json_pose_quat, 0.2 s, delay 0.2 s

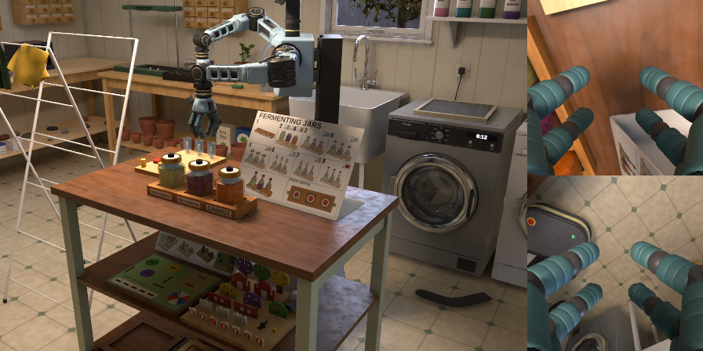R 474 -252 231, 0 0 -100, 39 -92 0, 22, tips 19 -19 131, 19 19 131, -19 19 131, -19 -19 131. L 357 396 178, 0 1 -100, -67 -74 -1, 35, tips 19 25 131, 19 -26 131, -19 -25 131, -19 25 131. Base. Camera 25 2218 678, 6 -94 -34, -100 -7 1
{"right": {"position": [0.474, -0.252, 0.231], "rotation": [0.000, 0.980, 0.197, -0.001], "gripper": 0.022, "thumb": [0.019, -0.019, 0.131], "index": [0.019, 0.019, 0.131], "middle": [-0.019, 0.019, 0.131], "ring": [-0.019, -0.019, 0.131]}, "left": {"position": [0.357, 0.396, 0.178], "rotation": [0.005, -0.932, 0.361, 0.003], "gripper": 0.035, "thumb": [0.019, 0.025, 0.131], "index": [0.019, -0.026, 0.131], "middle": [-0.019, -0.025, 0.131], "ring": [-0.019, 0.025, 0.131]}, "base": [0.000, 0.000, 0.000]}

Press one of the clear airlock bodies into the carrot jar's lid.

{"right": {"position": [0.475, -0.252, 0.230], "thumb": [0.019, -0.020, 0.131]}, "left": {"position": [0.366, 0.283, 0.159], "rotation": [0.000, -0.932, 0.362, 0.002], "gripper": 0.033, "thumb": [0.019, 0.025, 0.130], "index": [0.019, -0.025, 0.131]}}
